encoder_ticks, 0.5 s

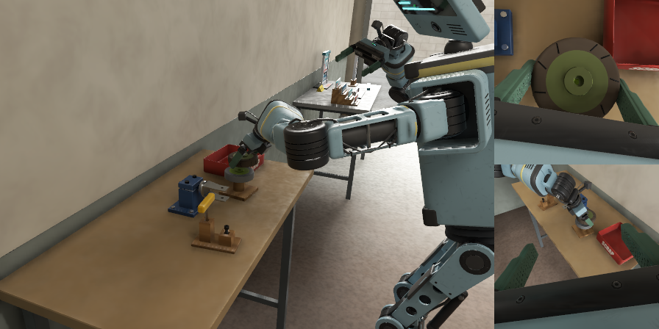R joints 84 39 -32 135 -97 72 4, 385 -55 416, 37 83 -41, 92 -27 28, 110. L joints 90 51 -81 103 -129 68 57, 594 271 118, 56 0 -83, 0 -100 0, 99. Torso joints 476. Base. Camera -107 1252 593, 53 -76 -38, -81 -58 3
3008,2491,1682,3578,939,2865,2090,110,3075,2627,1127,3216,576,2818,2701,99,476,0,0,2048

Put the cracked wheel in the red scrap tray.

3008,2492,1683,3579,940,2865,2089,110,3103,2361,1127,2894,610,2754,2558,90,476,0,0,2048
